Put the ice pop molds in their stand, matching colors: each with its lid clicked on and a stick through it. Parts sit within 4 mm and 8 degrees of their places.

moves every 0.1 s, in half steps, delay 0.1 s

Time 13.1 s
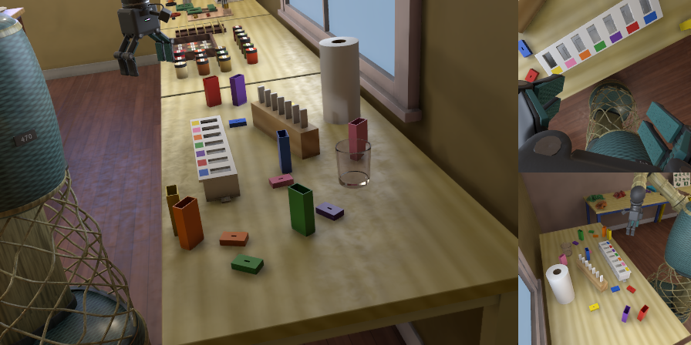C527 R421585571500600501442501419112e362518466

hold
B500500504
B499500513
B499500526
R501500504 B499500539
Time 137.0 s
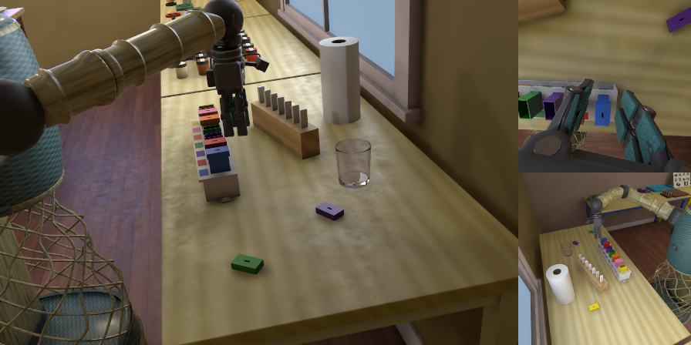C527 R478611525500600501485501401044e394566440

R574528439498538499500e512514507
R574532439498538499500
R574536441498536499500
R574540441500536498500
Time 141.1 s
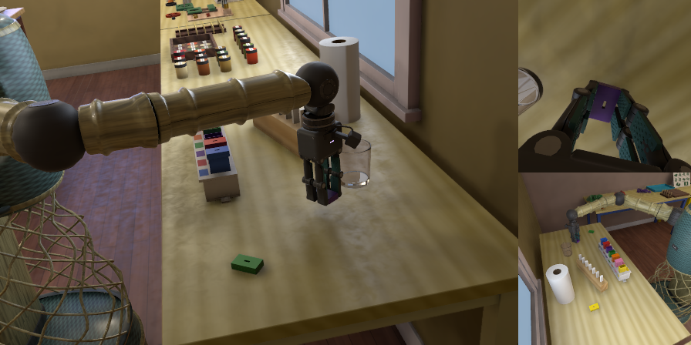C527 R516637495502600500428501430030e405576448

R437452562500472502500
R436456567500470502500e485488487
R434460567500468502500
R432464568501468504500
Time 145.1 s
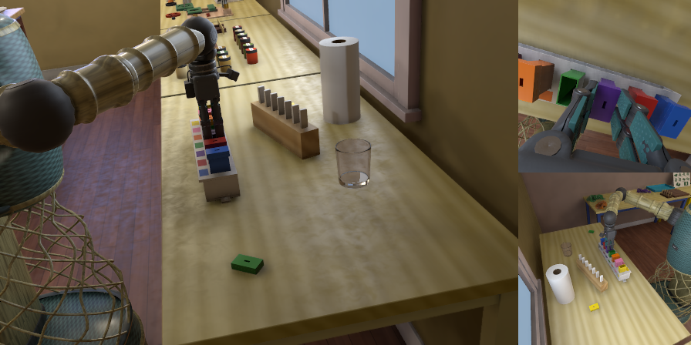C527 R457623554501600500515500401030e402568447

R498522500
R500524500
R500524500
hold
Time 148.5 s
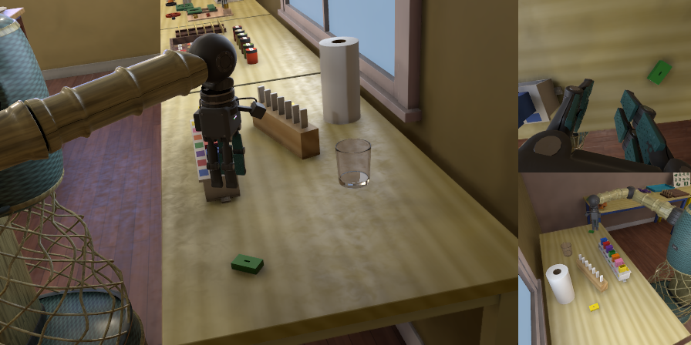C527 R470620482500600501471500404044e368575421

R517542406500518498500
R518546410500516498500
R516548418498514500500
R512546438498512500500
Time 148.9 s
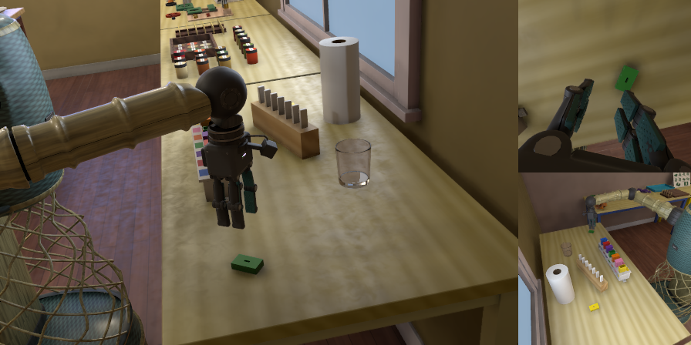C527 R474630461500600501458501409044e362579417

R508536465
R503522487
R500510500
hold
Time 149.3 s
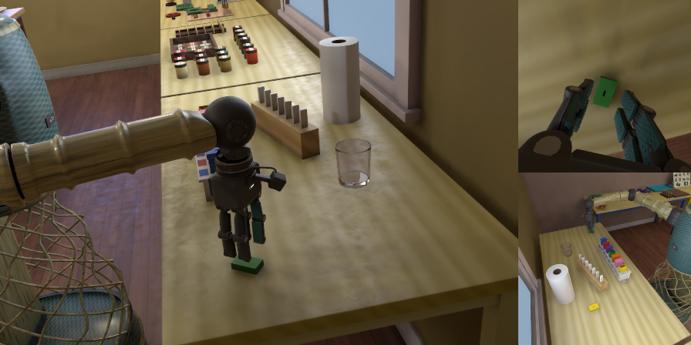C527 R476638451500600500453500412044e361581417

hold
hold
R499498502500502500500
R500500502
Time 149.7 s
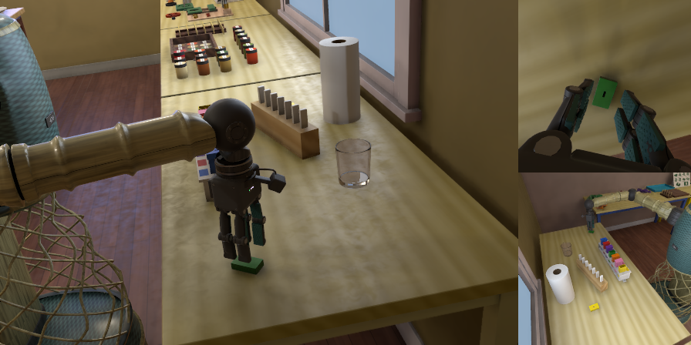C527 R476639451500600500453500412044e361581417

R500516502
R500532502500498498500
R500534500
R500528500
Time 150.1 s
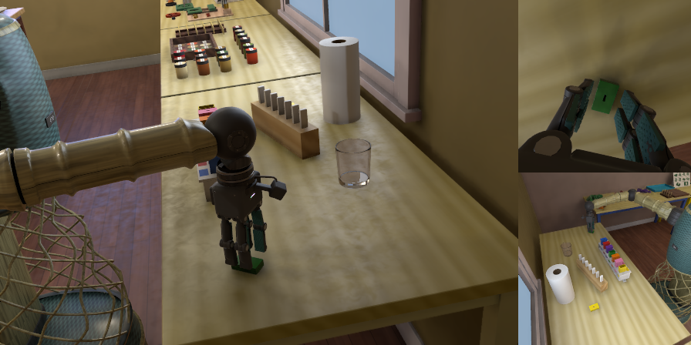C527 R476644451500600500453500412044e361582417

R500518502
R500512502
hold
hold
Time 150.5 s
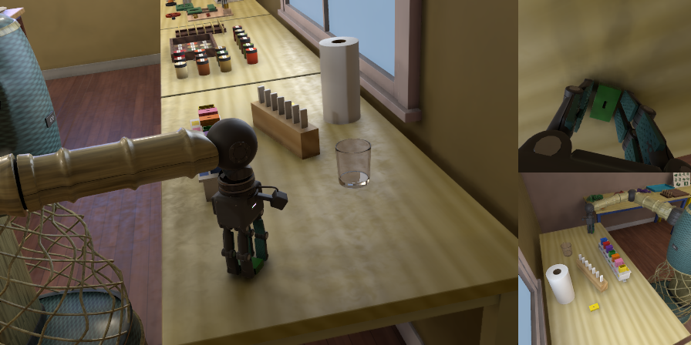C527 R477648451501600500453500412044e361583417

R499498502500500500480
hold
hold
R500500500
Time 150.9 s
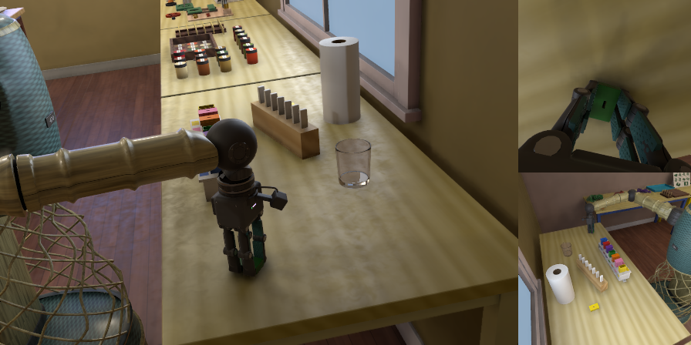C527 R476648451501600500453500412030e361583417

hold
hold
R499482502500500500490
R498464509e500498500
R496440528500496500500e502494501
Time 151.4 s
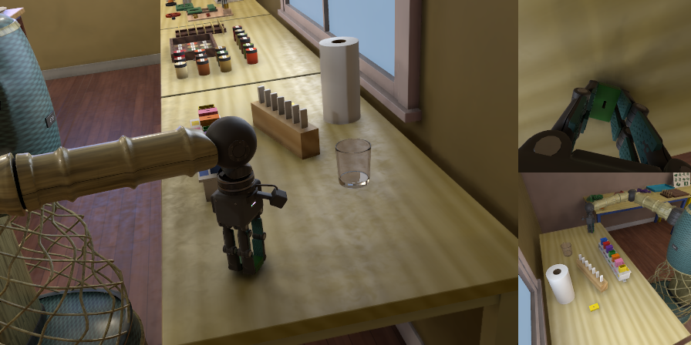C527 R476645451501600500453501412030e361583417

R491428549498492500500
R488428571498490500500
R485438586500488502500
R483448592500486502500
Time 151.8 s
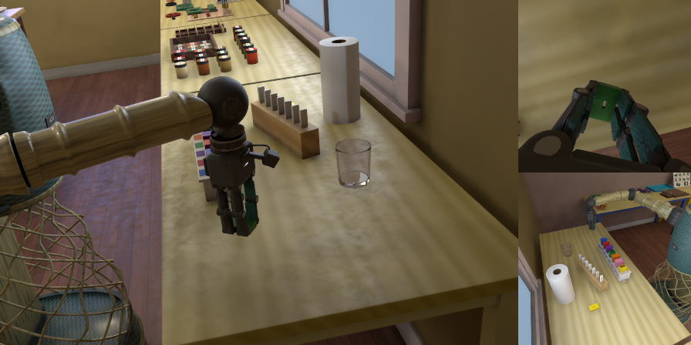C527 R474631463501600499459500409030e362580417

R482456599500484500500
R481462601502484500500
R481464601502484501500e533486519
R481470601500484502500e538488522
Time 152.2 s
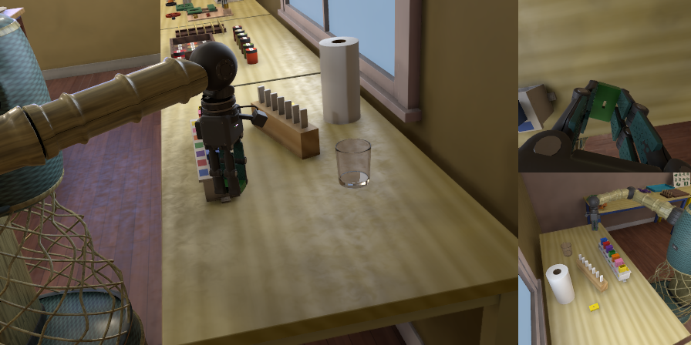C527 R470621485501600500470500405030e368575420

R481474603500484500500
R482474605502484500500
R480476605502484501500
R480480605500484502500
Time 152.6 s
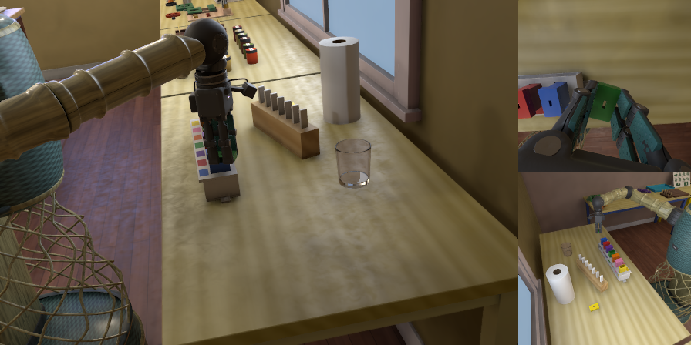C527 R466616507501600500482500402030e376571426

R482484605500484500500e550484536
R482486605502484500500e550488538
R479486604502484500500e551482543
R480488605500482500500e555482549
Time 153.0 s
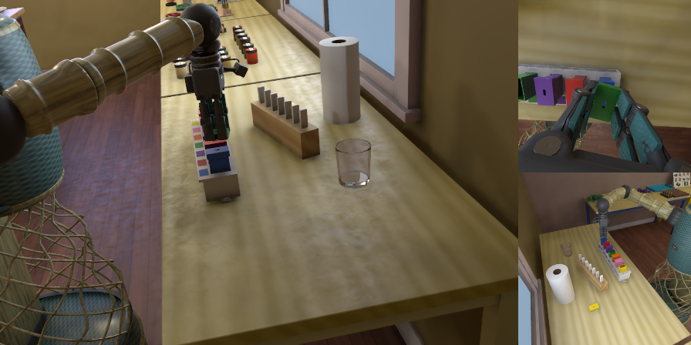C527 R461612533501600500496500400030e390566437

R480492605500484502500
R482496605502484501500
R481498603502484500500
R481506595500484500500
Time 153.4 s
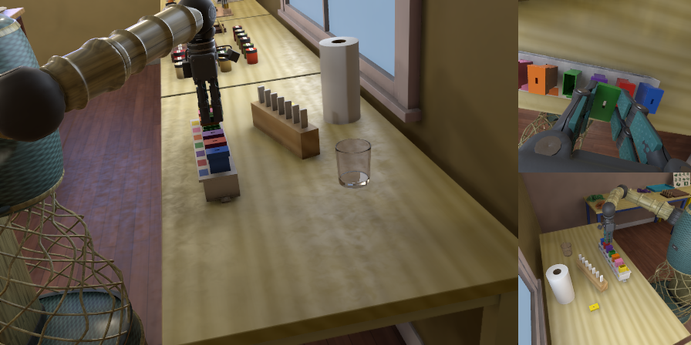C527 R457611556501600500509500400030e403561449

R484514580500488500500e544502549
R491518547502492500500e527512528
R498518517e511510510
R500510500
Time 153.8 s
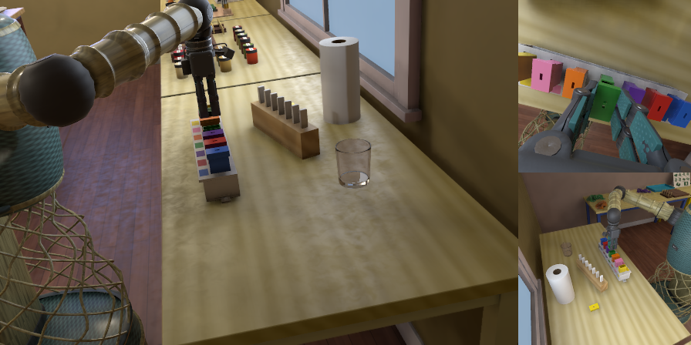C527 R455614568501600500515500401030e409562457

R500502500
R500500502
hold
R500504498502500500500
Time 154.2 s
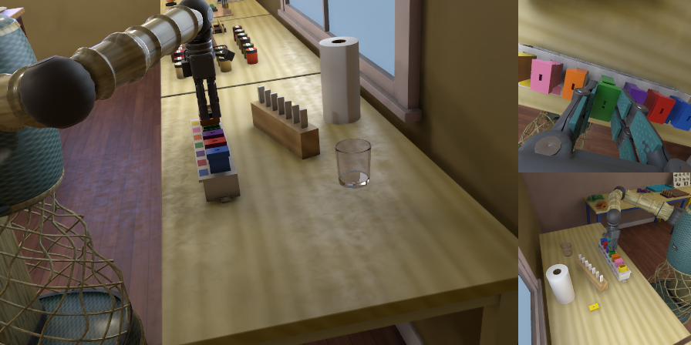C527 R455615568501600501515500401030e409562457

R496520493511500495500
R494534491521500493500
R494530491519500493500
R497518497511500495500
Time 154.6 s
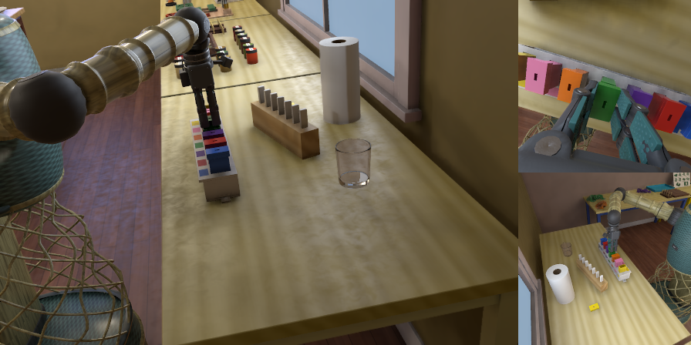C527 R454620566504599510515510402030e406567451

R499510504
R501502506
R506500507
R506500507
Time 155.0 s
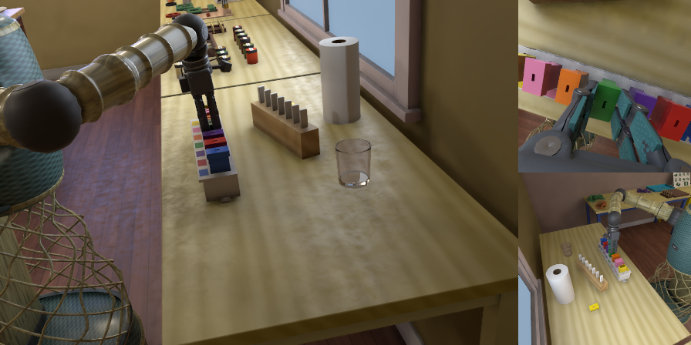C527 R454621567506599513516512402030e404569449

R504502507
R501504504496500501500
R498508500485500506500
R498510500476500510500
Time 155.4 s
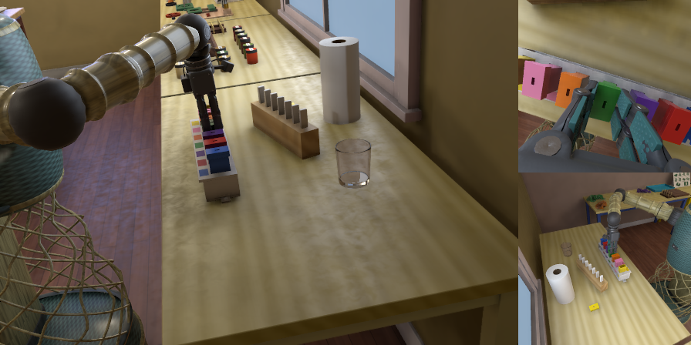C527 R455623567504600509515508401030e407568452

R499506502481500507500
hold
hold
hold
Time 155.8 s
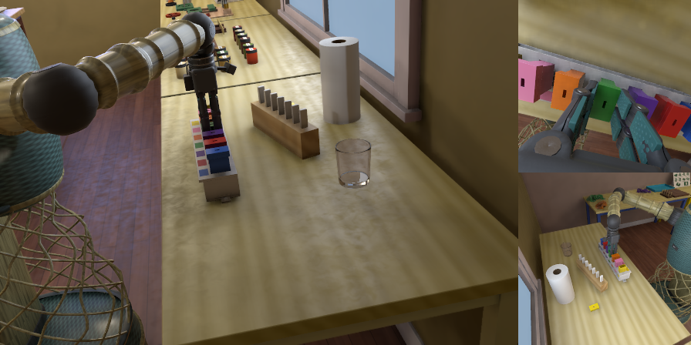C527 R455623568501600500515500401030e410565456

R501502504
R501504504
R500510500
R500516498
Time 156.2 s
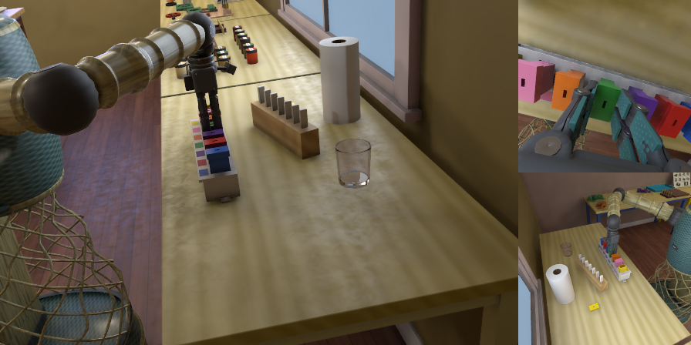C527 R455623568501600500515500401030e410565456

R500522500500500502500
R500524500
hold
hold
R500514500
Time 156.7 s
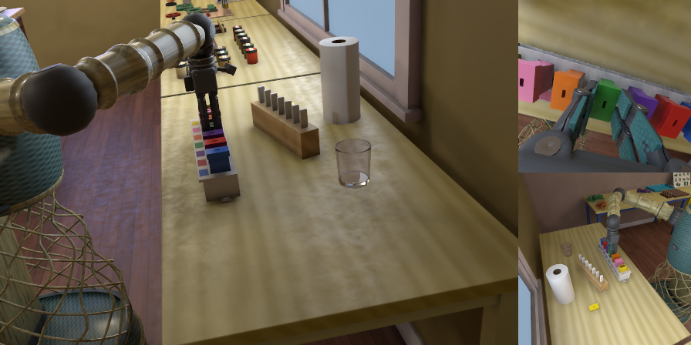C527 R455623568501600500515500401030e410566456

R500504500
R500502500
hold
hold
R500502500500500500514
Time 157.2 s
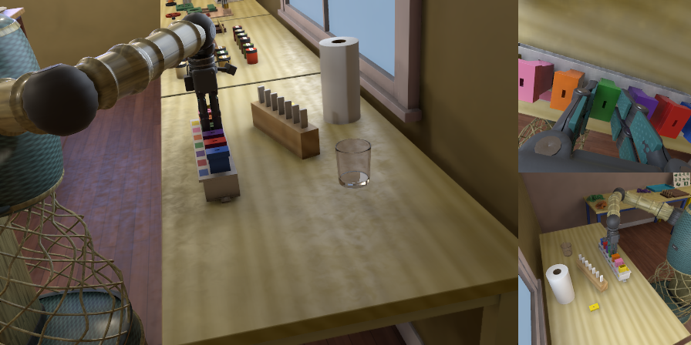C527 R455623568500600500515500401030e410565456

hold
hold
hold
hold
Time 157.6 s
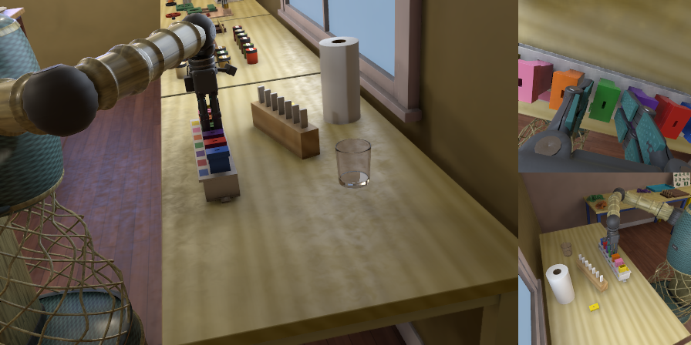C527 R455624568500600500515500401044e410566456

hold
R500484502e500500500
R501466506
R511450522
R525442543
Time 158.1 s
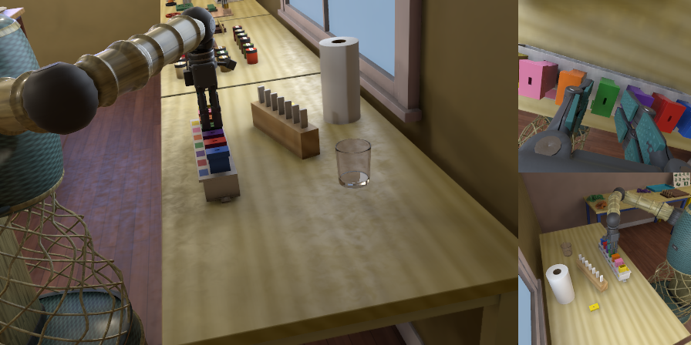C527 R456617569500600501515501401044e411563458

R538450567
R546464584
R550474589e550484589
R550480589e548494589
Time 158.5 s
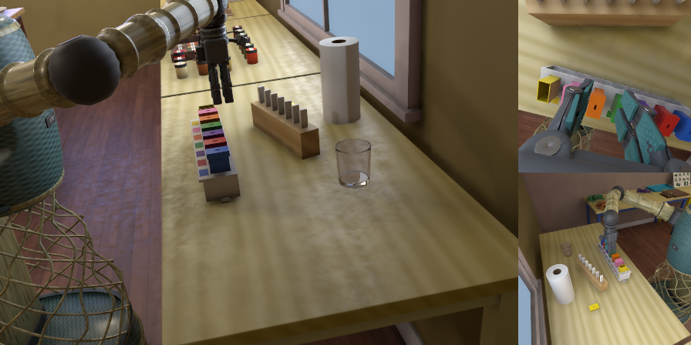C527 R464609584500600500515500401044e418558470

R552484588500498498500
R552488590
R553492592
R552496590
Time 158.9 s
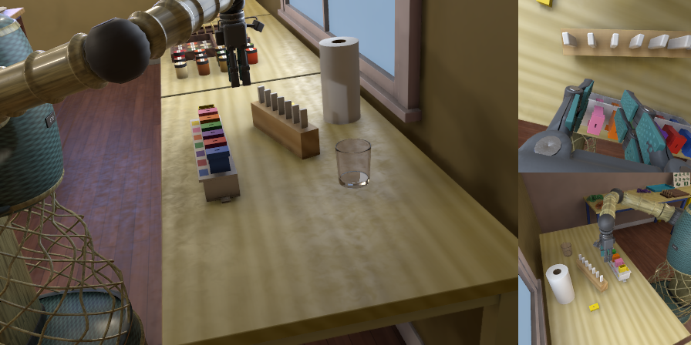C527 R477605606500600500516500401044e429555496

R551502593
R552506590
R552512588
R551520587
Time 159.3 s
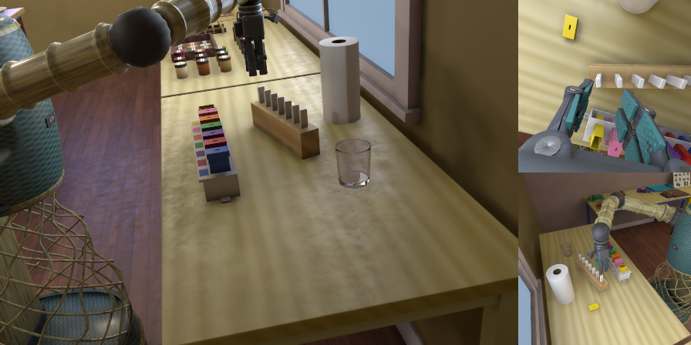C527 R487606624499600500516500401044e434556513

R551528587
R549536587500498498500
R546548582
R542560574
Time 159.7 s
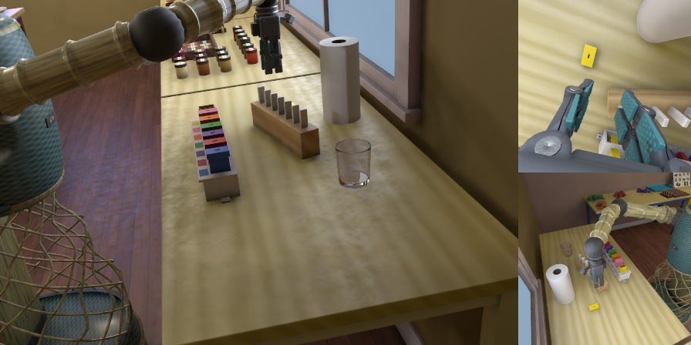C527 R499614645499600499517499401044e437562543

R537572559
R529584546
R519586530
R510578516501500498500
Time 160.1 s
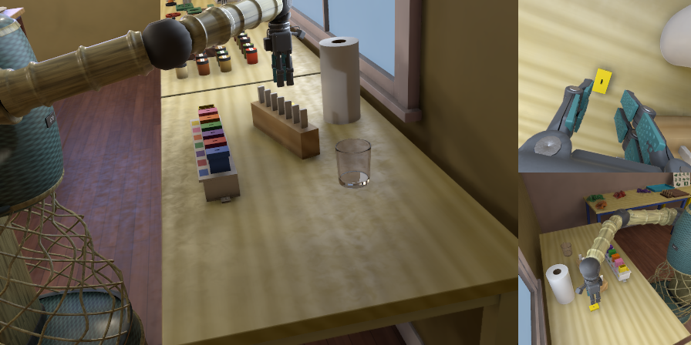C527 R505631656499600499517500401044e438572557

R503554505
R502528500
R500512500
hold
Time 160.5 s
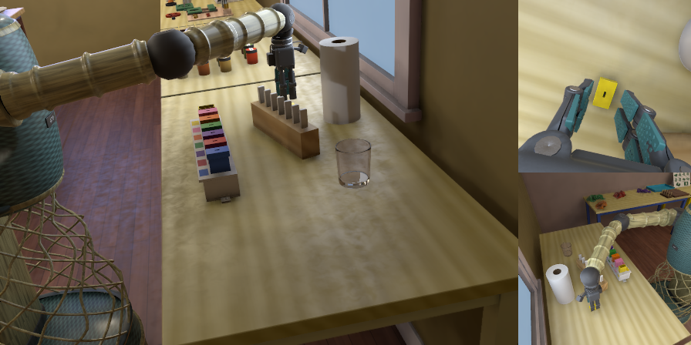C527 R506639657500600500517500401044e438576558

hold
hold
R500516498
R500534498
R500538498
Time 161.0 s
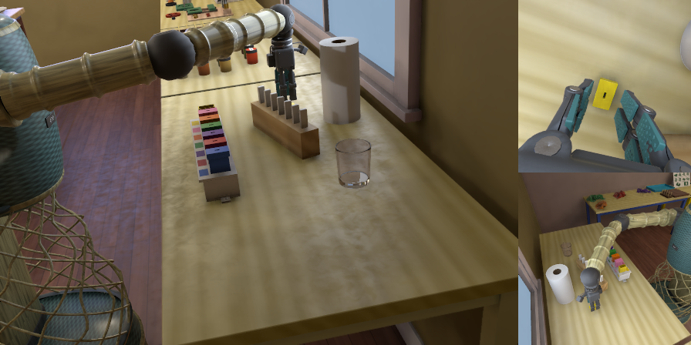C527 R506641656500600500517500401044e438578557

R500528500
R498520500
R498514500
hold
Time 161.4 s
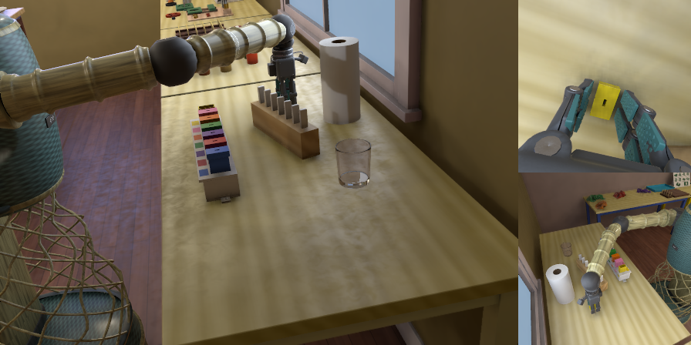C527 R506647656500600500517500401044e439580557

hold
R500500500500500500480
R500500500
hold
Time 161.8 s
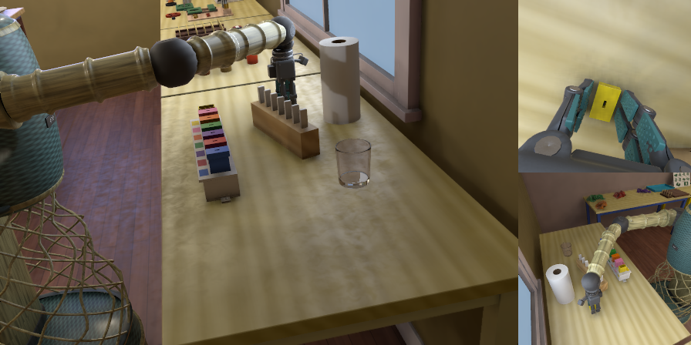C527 R506648656500600500517500401034e439581557

hold
hold
hold
R498486500500500500490
R493470497
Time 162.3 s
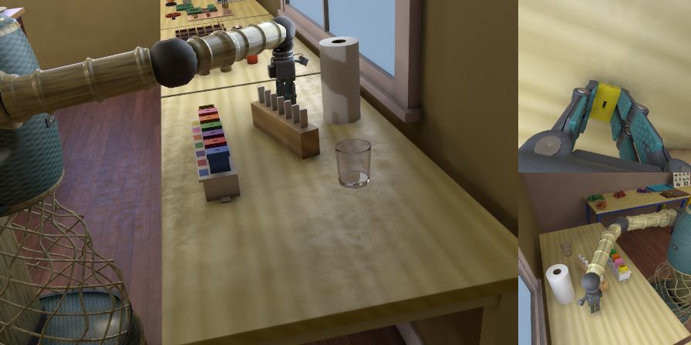C527 R506648656500600500517500401030e439581557

R469452491
R442444483
R426444474
R421448469
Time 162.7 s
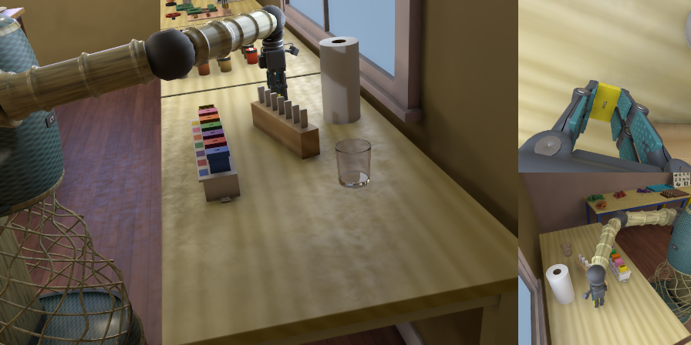C527 R497637654501600500517500401030e439574550

R419450464
R420454457e495472425
R423456450
R424458446
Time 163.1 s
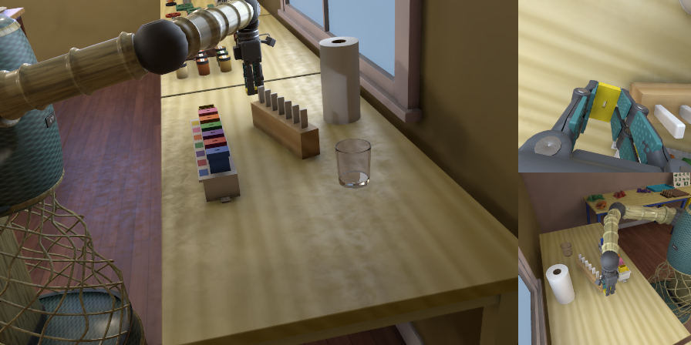C527 R478626644501600500517500401030e438565530

R427458443
R428462439
R432464432
R435466427
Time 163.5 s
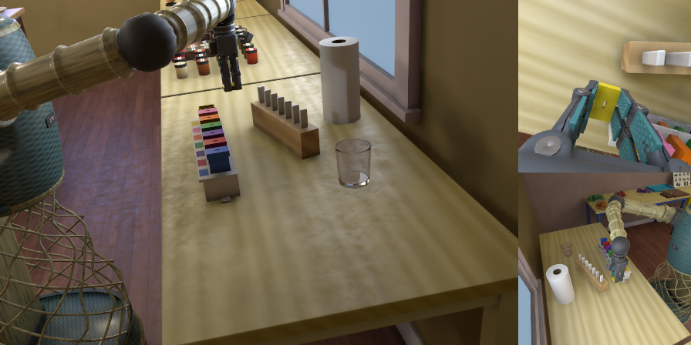C527 R464618632501600500517500401030e435559518

R439470424
R444476421500502502500
R456490426e477504421
R467502438e481510437
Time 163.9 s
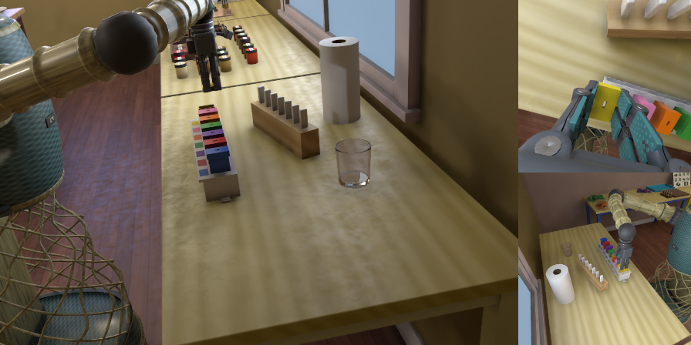C527 R450612614501600501516501401030e429555495

R481512463
R492514485499500502500
hold
hold
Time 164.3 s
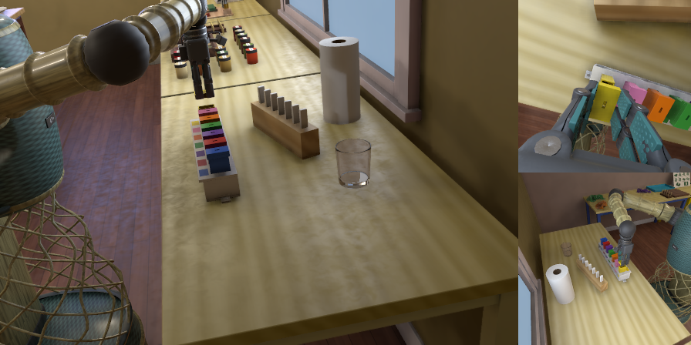C527 R448615608500600500516501401030e427557490

hold
R497520497511500495500
R496540493523500493500
R496534491519500493500
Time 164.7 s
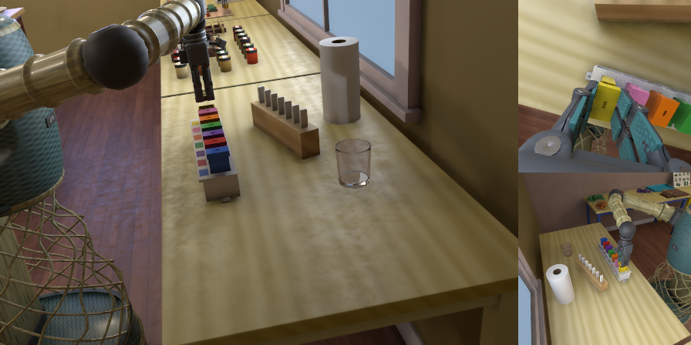C527 R447619608503600508516508402030e426561484

R497518497512500497500
R499508504
R503504503
R505502503
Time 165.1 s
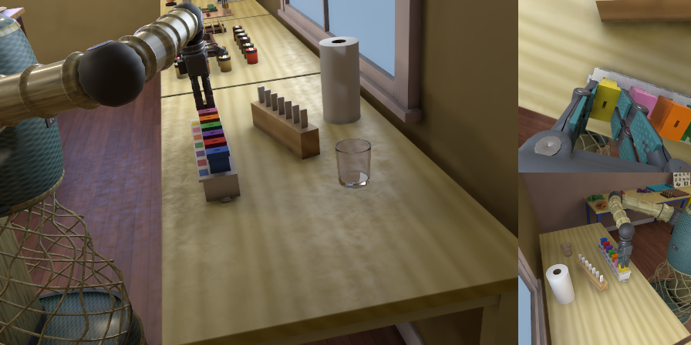C527 R447621608504599513517513402030e425564481

R506500507
R504502507
R501504504496500501500
R498508500484500504500
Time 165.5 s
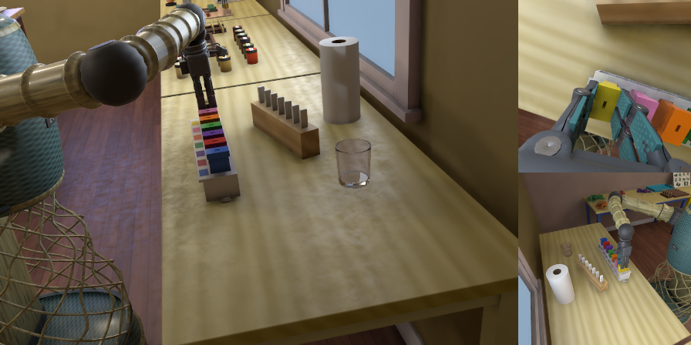C527 R448622608504599512516512402030e426564483

R498510500475500508500
R499506502481500507500
hold
hold
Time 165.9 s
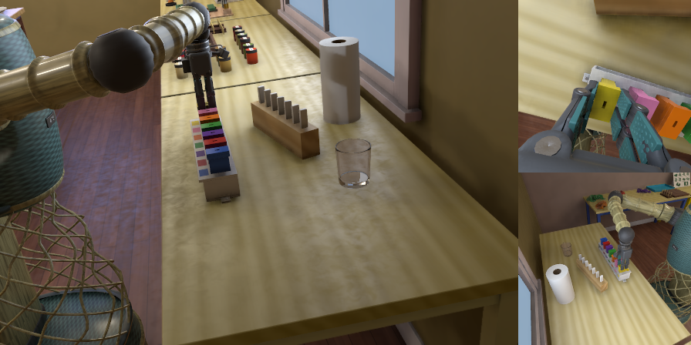C527 R448623609499600500516500401030e428561490

hold
hold
R500510502
R500516500
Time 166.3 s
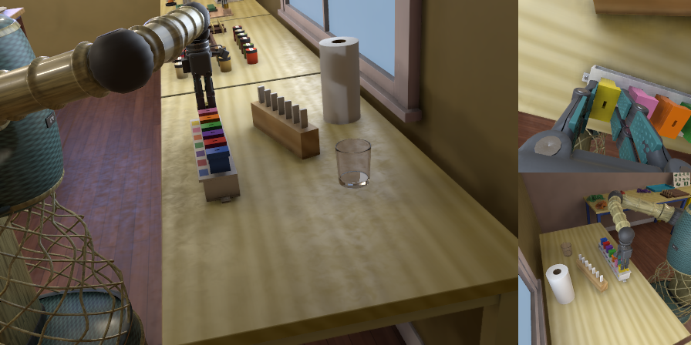C527 R448623609500600501516501401030e428561490

R501522498500500502500
R500524500
hold
hold
